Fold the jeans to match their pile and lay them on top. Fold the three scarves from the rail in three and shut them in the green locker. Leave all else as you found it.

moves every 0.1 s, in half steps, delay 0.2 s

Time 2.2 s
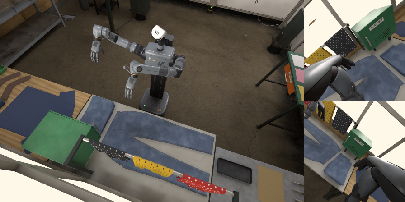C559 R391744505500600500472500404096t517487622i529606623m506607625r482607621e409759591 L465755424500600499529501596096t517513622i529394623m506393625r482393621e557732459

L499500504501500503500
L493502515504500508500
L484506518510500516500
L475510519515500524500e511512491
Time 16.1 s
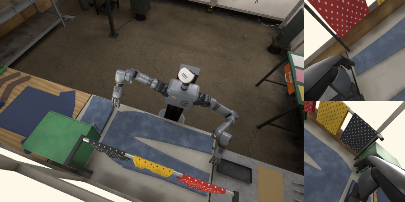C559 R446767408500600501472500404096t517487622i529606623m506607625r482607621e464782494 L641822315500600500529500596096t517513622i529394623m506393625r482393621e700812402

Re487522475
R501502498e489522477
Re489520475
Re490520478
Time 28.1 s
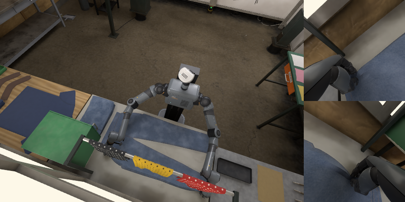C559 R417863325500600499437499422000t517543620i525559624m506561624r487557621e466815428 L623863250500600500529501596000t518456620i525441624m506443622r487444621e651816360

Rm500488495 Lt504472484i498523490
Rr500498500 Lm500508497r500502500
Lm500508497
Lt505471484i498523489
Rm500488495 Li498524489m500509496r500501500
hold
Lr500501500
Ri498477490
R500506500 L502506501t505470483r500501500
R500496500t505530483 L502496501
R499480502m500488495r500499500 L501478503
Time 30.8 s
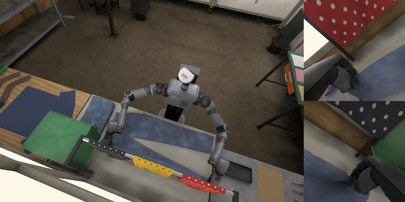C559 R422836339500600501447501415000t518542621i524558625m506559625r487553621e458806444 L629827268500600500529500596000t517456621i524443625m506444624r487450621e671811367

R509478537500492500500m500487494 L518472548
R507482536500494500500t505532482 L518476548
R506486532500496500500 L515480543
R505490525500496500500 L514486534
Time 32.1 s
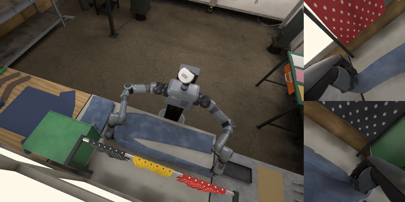C559 R426830351500600501454500411000t518542622i524558625m506559625r487551621e456798460 L634819286500600500529500596000t517456621i524443625m506444624r487450621e685809378

Rr500499500
Rm500486493
hold
Ri498474487
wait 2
B498500500
B490500500
L504496501500500500500 B476500500
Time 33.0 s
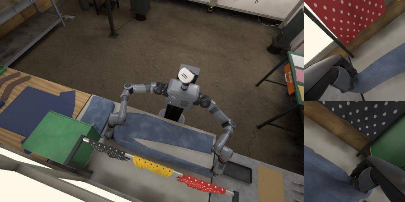C559 R426830351500600501454501411000t518543622i524558625m506559625r487550621e456798460 L634819286500600500529500596000t517456621i524443625m506444624r487450621e685809378

R499494508500500500500 Lm500511495 B462500500
B452500500
B445500500
L502496501r500501500 B442500500
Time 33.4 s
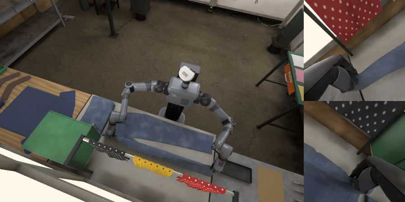C559 R428830359501600501454501411000t518543622i524558625m506559625r487550621e459798469 L637819294501600501530499596000t517456621i524443625m506444624r487449621e688809387

B444500500
B451500500
B462500500
B475500500
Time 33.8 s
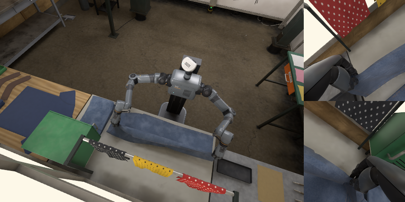C559 R435829382500600501454501411000t518543622i524558625m506559625r487550621e466798492 L643818316500600500530499596000t517456621i524443625m506445624r487450621e695809411

B489500500
hold
R496504494
hold
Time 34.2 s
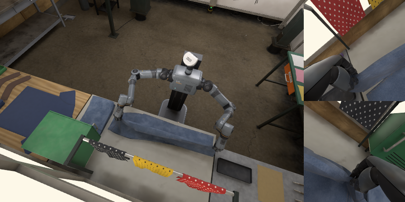C559 R439829397500600500454500411000t518543622i524558625m506559625r487550621e469798504 L648818331500600500530500596000t517456621i524443625m506445624r487450621e699809422

L503496503500500500500
hold
hold
hold
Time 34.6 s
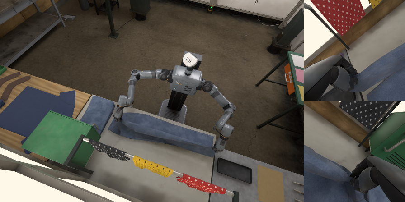C559 R439830395500600501454501411000t518543622i524558625m506559625r487550621e469798504 L648819330501600501530499596000t517456621i524443625m506445624r487450621e698809422

hold
hold
R501498503 L501498503
hold
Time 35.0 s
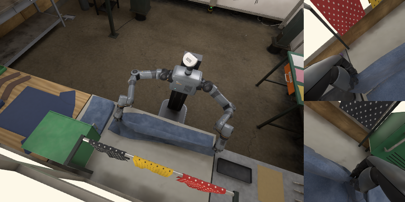C559 R439830395500600501454501411000t518543622i524558625m506559625r487550621e469798504 L648819330501600501530499596000t517456621i524443625m506445624r487450621e698809422

hold
hold
hold
hold
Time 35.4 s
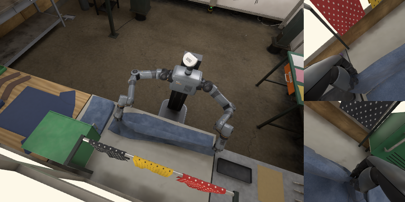C559 R439830395500600501454501411000t518543622i524558625m506559625r487550621e469798504 L647819330501600501530499596000t517456621i524443625m506445624r487450621e699809422

hold
hold
hold
hold
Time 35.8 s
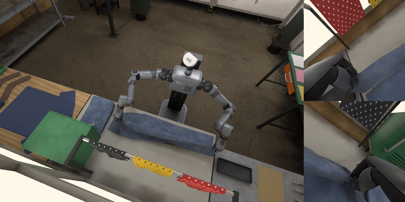C559 R439830395500600501454501411000t518543622i524558625m506559625r487550621e469798504 L647819330501600501530499596000t517456621i524443625m506445624r487450621e699809422

hold
hold
hold
hold
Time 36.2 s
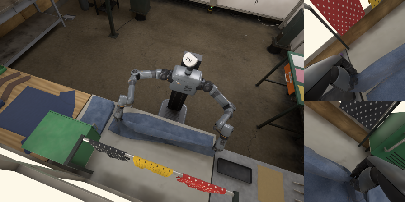C559 R439830395500600501454501411000t518543622i524558625m506559625r487550621e469798504 L647819330501600501530499596000t517456621i524443625m506445624r487450621e699809422

hold
hold
R498500506497498501500 L502508501496500501500
R499500510492496504500 L503520503493500502500
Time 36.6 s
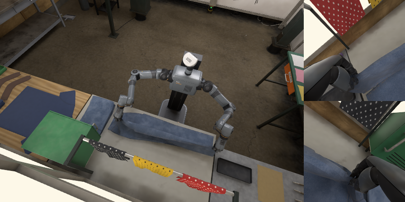C559 R439830395500600501454501411000t518543622i524558625m506559625r487550621e469798504 L647819330501600501530499596000t517456621i524443625m506445624r487450621e699809422

R503502518487494506500 L505532510488500504500
R503502522485494508500 L508538515485500506500
R503504524485492508500 L508540520484500505500
R503506524483492507500 L508536520483498507500
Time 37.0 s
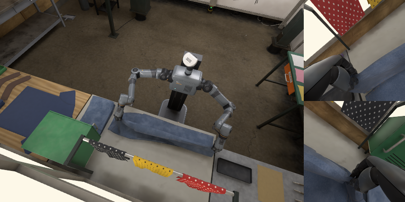C559 R440831398497600494457494410000t518543622i524558625m506559625r487550621e469797509 L648824331499600494530506595000t517456621i524443625m506445624r487450621e701812426

R502510526483492507500 L509532524483498507500i498525488
R504512527483492507500 L511526531482500504500
R504514527483492507500 L515524539482500504500
R504516527483490507500 L515522543483500507500
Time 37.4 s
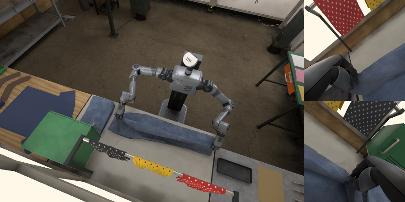C559 R441832402493598482464481409000t518543622i525559625m506559625r487550621e471796520 L649832336494598481529519594000t517456621i524443625m506445624r487450621e706820437

R504518527484490505500 L514522540483500507500
R501518528484492505500 L515524539484500505500i498525488
R502520526485492506500 L515528539486498504500
R502522526486492504500 L513528536486498504500
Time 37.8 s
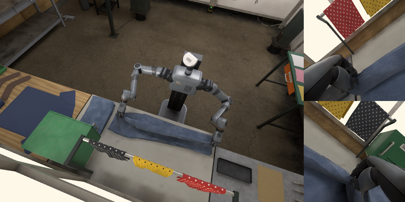C559 R443836407491595469472468410000t518543622i525559626m506559625r487550621e474803530 L651837344490594469528533590000t517456621i524443625m506445624r487450621e709827452

R503524524486492504500 L512530533489500503500
R501526523488494504500 L513530532489500503500
R502524520491494503500 L512526527489500503500
R501520517491494501500 L511524523491500503500
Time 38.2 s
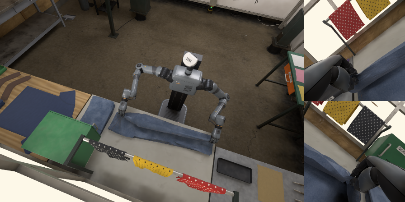C559 R444840411490591460477459412000t518543622i525559626m506559625r487550621e479809538 L653842351488591461527541587000t517456621i524443625m506445624r487450621e708834467

R500516513493496502500 L509518518
R499512510495498503500 L506514513496500501500
hold
R499502504
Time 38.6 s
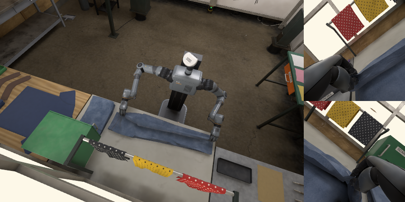C559 R444845414490588454482453414000t518543622i525559626m506559626r487550621e482811542 L655847356486588455526547584000t517456621i524443625m506445624r487450621e705837477

hold
hold
hold
hold
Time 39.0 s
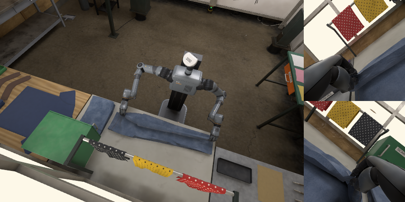C559 R445846414490588453482452414000t518544622i525559626m506559626r487550621e482812542 L655848357486588454526548584000t517456621i524443625m506445624r487450621e705838479

hold
hold
hold
L504500499500498500500
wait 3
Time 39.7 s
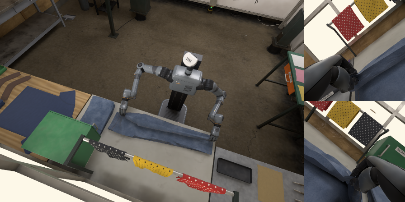C559 R445846414490588453482452414000t518544622i525559626m506559626r487550621e482812542 L655848357486588454526548584000t517456621i524443625m506445624r487450621e705838479

hold
hold
R498502506500498500500 L504504506
R499506508 L508508515
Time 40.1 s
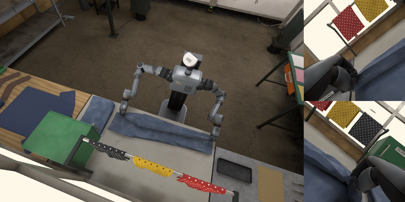C559 R445846414490588453482452414000t518544622i525559626m506559626r487550621e482812542 L655848357486588454526548584000t517456621i524443625m506445624r487450621e704838479

R500510513500496500500 L510512522
R501514515500496500500 L510516527
R499516515500496500500 L510520527
R500520513500494500500 L511522525
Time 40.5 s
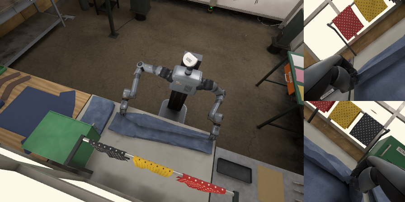C559 R445848416492588453485452414000t518544622i525559626m506559626r487550621e482809543 L656850360486588454526548584000t517456621i524443625m506445624r487450621e704838483

R500524513499494502500 L510524522
R503528511500494500500 L508524521
R503526509500494500500 L506524519
R500524506e492472491 L506522515
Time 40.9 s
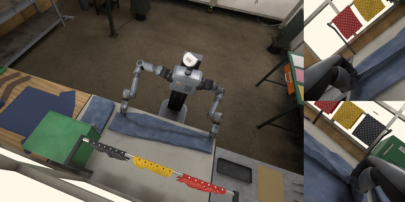C559 R446853419494588452488452413000t518544622i525559626m506559625r487550621e481803544 L658855366486588454526548584000t517456621i524443625m506445624r487450621e703838490

R500520506502498501500e499502496 L503518509
R501514504500498500500 L502512507
R501508503500498500500 L503506505
hold
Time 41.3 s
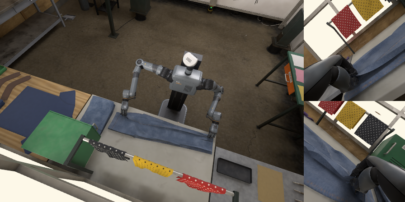C559 R446857420495588452491452413000t518544622i525559626m506559625r487550621e480798543 L658859368486588454526548584000t517456621i524443625m506445624r487450621e701838494

hold
hold
hold
hold
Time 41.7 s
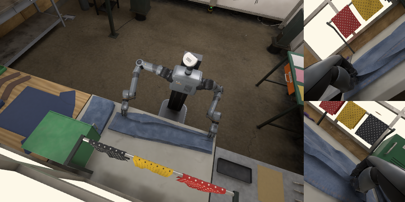C559 R447858420495588452491452413000t518544622i525559626m506559625r487550621e480799543 L658860369486588454526548584000t517456621i524443625m506445624r487450621e701838495

hold
hold
hold
hold
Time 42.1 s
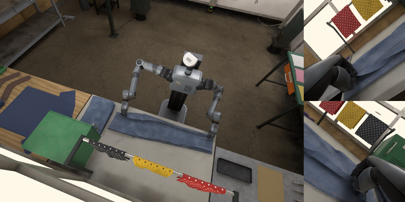C559 R447858420495588452491452413000t518544622i525559626m506559625r487550621e480799543 L658860369486588454526548584000t517456621i524443625m506445624r487450621e701838495

hold
hold
hold
hold
hold
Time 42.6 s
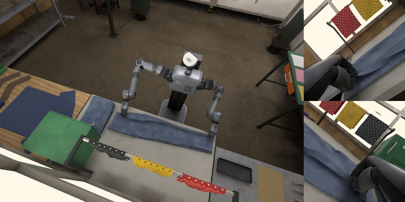C559 R447858420495588452491452413000t518544622i525559626m506559625r487550621e480799543 L658860369486588454526548584000t517456621i524443625m506445624r487450621e701838495

Ri498473488
Rt503523488i498481492m500492495r500505501 Lt504479489i499517492m500505497r500495501
Rt500499498i500498497m500504498r499515501 Lt501502499i500499498m500493500r499485501
Rt499480502i501512499m500513499r498519500 Lt500521503i501486500m500485501r498480501
Rt498476502i501515499m500514500 Lt500525503i502483500m500484501r499486500
Rt499475502i501516500m500512500r499509499 Lt500524502i502484500m500487500r499491499
Rt499489500i501507500m500505500r499506500 Lt500511501i501493500m500494500r499494499
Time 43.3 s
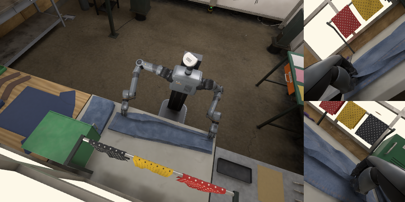C559 R447858420495588452492452413005t518540621i525560624m506563624r486562622e480799543 L658860369486588454526548584003t517459621i525440624m506439624r486438622e701838495

Rt500497500i500501500m500501500 Lt500503500i500499500
Rt500502500
L500502500t500499500
hold
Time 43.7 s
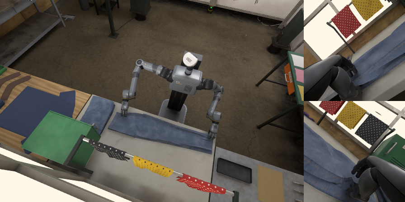C559 R447858420495588452492452413039t517519623i526574624m506574624r485572621e480799543 L659859369486588454526548584038t517480624i526426625m506426624r485428621e701838495

R501500503504502499500e503504505 L499500497504500501500
R504498508509504499500e507510511 L497498495506500500500
R507498511509504499500 L500496500505500497500
R508498513509504499500 L503496505505500497500
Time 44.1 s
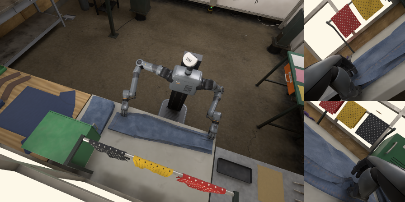C559 R447858421495589455491454412037t517520623i526573624m506574624r485573621e480800543 L658860369486589456526546585036t517479624i526427625m506426624r485427621e701838495

R509500518509504499500 L503498511506500500500
R509500518507504498500 L504498514506500500500
R509498518506502500500 L504498512505500497500
R509498518508502501500 L504496512505500497500
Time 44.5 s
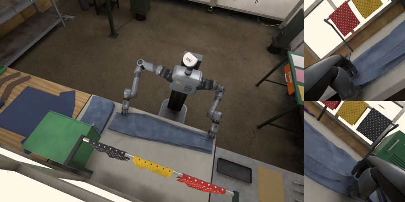C559 R449858424495592461487460409037t517520623i526573624m506574624r485573621e482803546 L659859370487591460526542587037t517479624i526427625m506426624r485427621e703836493

R509500518509504499500 L504496512505500497500
R513500519507504498500 L504496514505500497500
R513496519507504498500 L504494514504500499500
R511496516507504498500 L503492511504500499500
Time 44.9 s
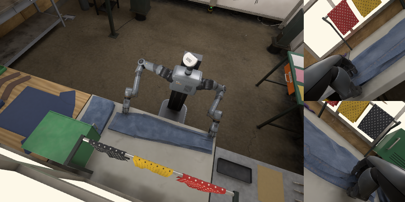C559 R451858428494594466485466407037t517520623i526573624m506574624r485573621e485804550 L660858373489592463527539588037t517479624i526427625m506426624r485427621e705833495

R510496514507504498500 L504492508505500497500
R509496511507504498500 L503492505505500497500
R506494508506502500500 L501492504504500499500
R506490506506502500500 L501488503504500499500
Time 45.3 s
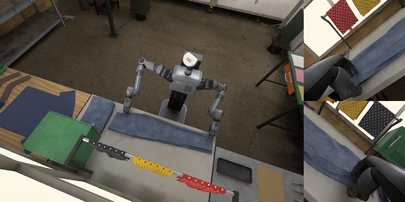C559 R453857432495596471481471406037t517520623i526573624m506574624r485573621e487804553 L661857375490594467527535590037t517479624i526427625m506426624r485427621e707830496

R506486506505504497500 L501486503
R504484506505504497500 L501484503503500499500
R505480504504502499500 L502482501504500499500
R505478504504502499500 L500480500e516476489
